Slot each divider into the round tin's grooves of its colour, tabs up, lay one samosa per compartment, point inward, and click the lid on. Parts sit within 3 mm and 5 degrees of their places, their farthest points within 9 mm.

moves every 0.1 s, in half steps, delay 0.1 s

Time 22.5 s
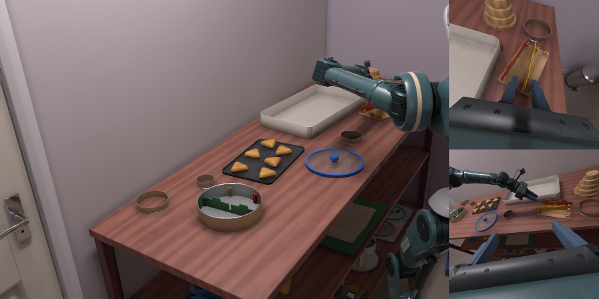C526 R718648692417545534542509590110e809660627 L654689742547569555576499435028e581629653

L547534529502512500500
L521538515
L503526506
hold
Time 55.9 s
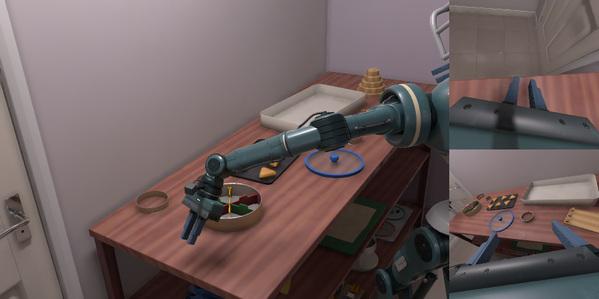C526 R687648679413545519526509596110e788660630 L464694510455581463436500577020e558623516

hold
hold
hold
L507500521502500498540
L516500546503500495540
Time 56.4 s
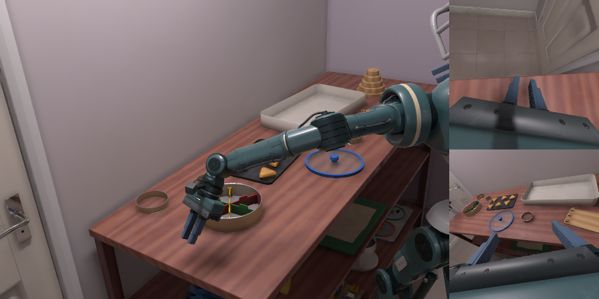C526 R687648679413545519526509596110e788660630 L465694510455581463436500577020e559623516

L525502577505502493540
L530502596507502491540
L536502608509502491540e492494511
L536502610509502491539e488500514
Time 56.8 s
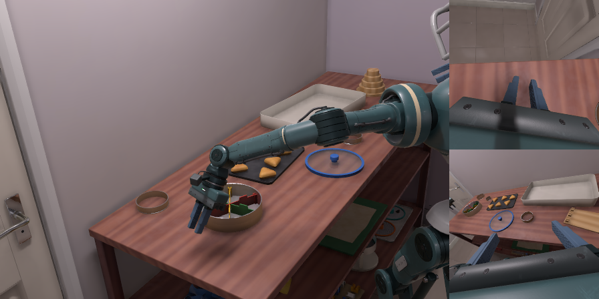C526 R687648679413545519526509596110e788660630 L469694524458584466437500578027e558620518

L536502612509502491500e485502519
L536504610508502489500e480504526
L536504612508502489500e478508528
L536502610508502489500e477512530
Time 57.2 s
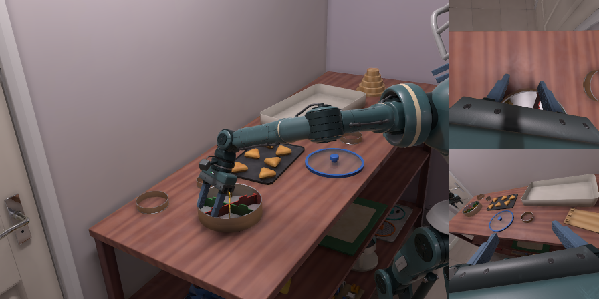C526 R687648679413545519526509596110e788660630 L477694547464589472438500579063e555620522

L536502610507502491500e473516535
L536502610507502491500
L536502612508502489500
L538504607508502489500
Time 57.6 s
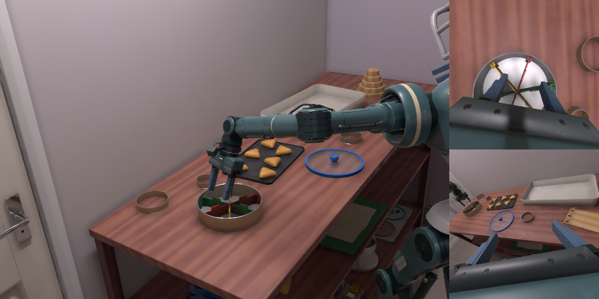C526 R687648679413545519526509596110e788660630 L485695571470593477440501580066e550623529

L538504609509502491500
L536502610509502491500
L536502608508502489500
L536502610508502489500
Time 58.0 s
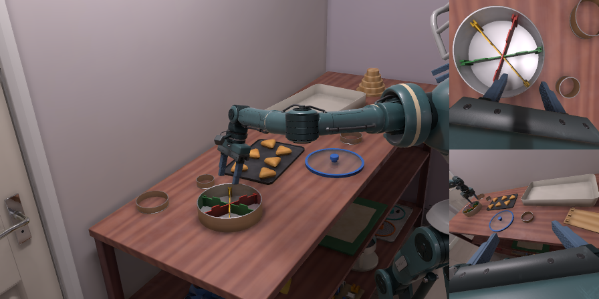C526 R687648679413545519526509596110e788660630 L493695593477596483441500581066e544628540

L538502611509502491500
L538500609509502491500
L536500608506502489500
L536502610506502489500
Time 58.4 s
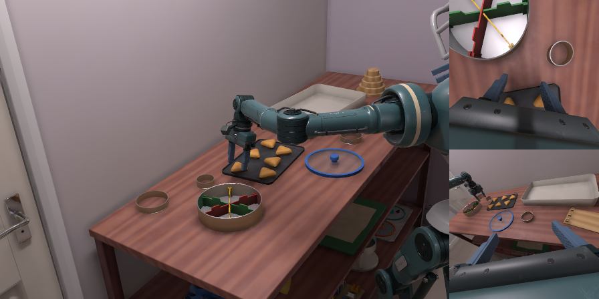C526 R687648679413545519526509596110e788660630 L501695616485598488442500581066e540635554

L538502609509502491500
L538502609509502491500
L538500609509502491500e508520590
L538502609509502491500
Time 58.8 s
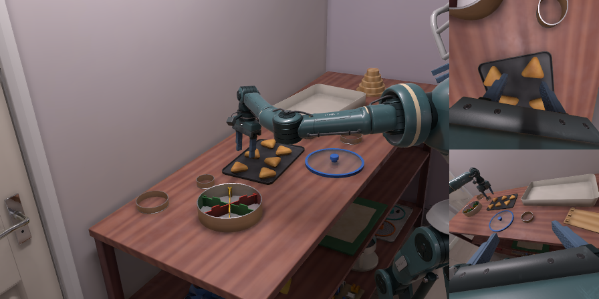C526 R687648679413545519526509596110e788660630 L509696639492599494443501582066e539643572

L535506604509502491500
L531518590507502493500
L519530558503500495500
L508536527502500498500
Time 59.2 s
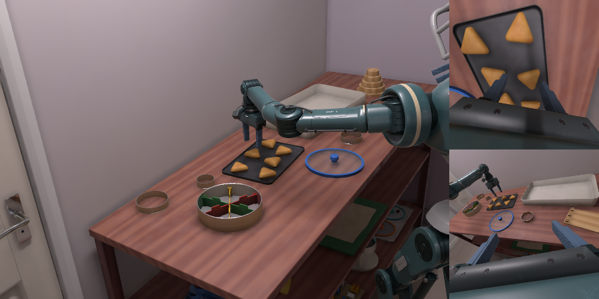C526 R687648679413545519526509596110e788660630 L517697661499600499444500583066e543646591

L501526508
hold
hold
hold
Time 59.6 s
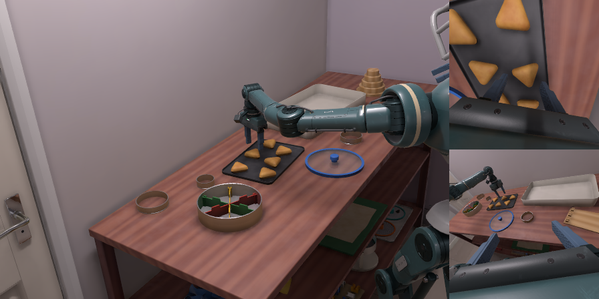C526 R687648679413545519526509596110e788660630 L518702664500600500444500583066e545648595

L497510496
L497522494
L497528496500502500500
L498528498
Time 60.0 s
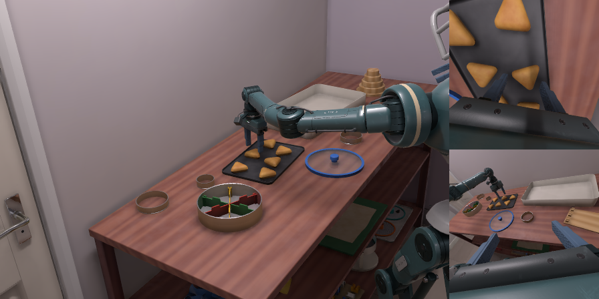C526 R687648679413545519526509596110e788660630 L517705664500600500444500583066e545649594

L500526500
L500520500
L500512500
hold
